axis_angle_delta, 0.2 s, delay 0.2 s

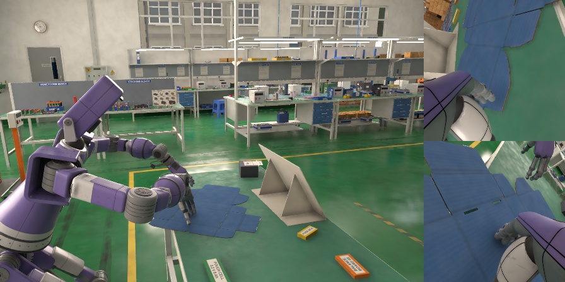R 547 -43 23, 21 -17 -96, 20 97 -13, 96, tips 15 -12 123, 21 106 124, 4 106 125, -13 107 122. L 585 346 41, 34 38 -86, -57 81 13, 96, tips 15 12 123, 21 -100 126, 4 -106 125, -13 -107 122. Base. Camera 331 -1288 691, 25 94 -24, 97 -26 -2

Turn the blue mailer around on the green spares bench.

right position: -0.1 -0.2 -0.5; rotation: -0.82 0.41 -0.41 1.2; thumb: 0.0 0.0 0.0; index: 0.0 -0.6 0.3; middle: 0.0 0.0 0.0; ring: 0.0 0.0 0.0
left position: -3.1 1.0 -2.3; rotation: -0.22 0.44 -0.87 2.3; thumb: 0.0 0.0 0.0; index: -0.1 -0.6 -0.2; middle: -0.1 0.0 0.1
base: 0.0 0.0 0.0
